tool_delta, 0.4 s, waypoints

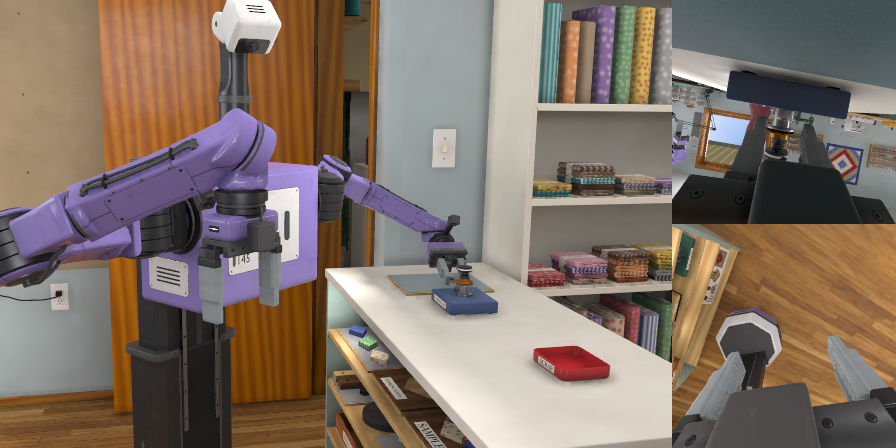R -120 274 953, 0 100 0, -61 0 -80, 94. L 307 446 1817, 15 41 -90, 99 0 16, 38. Base. Camera 506, 0 17 99, 100 -1 0

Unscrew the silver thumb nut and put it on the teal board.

R500500500 L501499527500500500500 B500500500
